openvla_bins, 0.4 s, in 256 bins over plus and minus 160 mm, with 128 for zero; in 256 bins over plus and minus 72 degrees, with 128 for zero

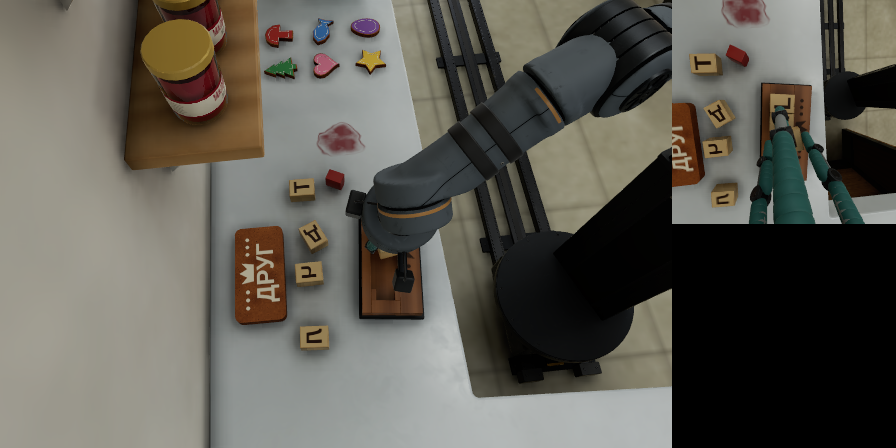R 88 11 810, 2 14 99, 70 -71 8, 56. Base. Camera 839, -2 -41 -91

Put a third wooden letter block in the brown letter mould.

127 144 135 135 131 152 87 128 128 128
